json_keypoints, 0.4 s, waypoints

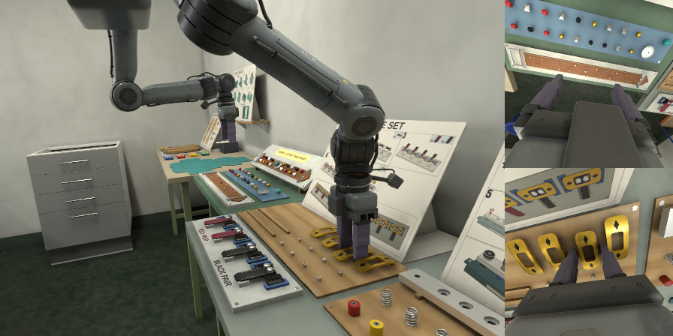R 405 -421 828, 0 0 -100, -4 -100 0, 43. L 350 303 1002, 0 0 -100, 0 -100 0, 94. Base. Camera 28 -943 1130, 31 93 -20, 94 -33 -7
{"right": {"points": [404.8, -420.9, 947.7, 405.9, -389.3, 827.6, 403.3, -452.7, 827.7]}, "left": {"points": [350.4, 303.1, 1122.5, 350.4, 246.1, 1002.5, 350.4, 360.1, 1002.5]}, "base": [0.0, 0.0, 0.000]}

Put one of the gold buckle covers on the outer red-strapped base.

{"right": {"points": [404.8, -420.9, 947.7, 405.5, -399.9, 827.7, 403.7, -442.3, 827.7]}, "left": {"points": [350.5, 303.1, 1122.5, 350.5, 246.1, 1002.5, 350.5, 360.1, 1002.5]}, "base": [0.0, 0.1, 0.000]}
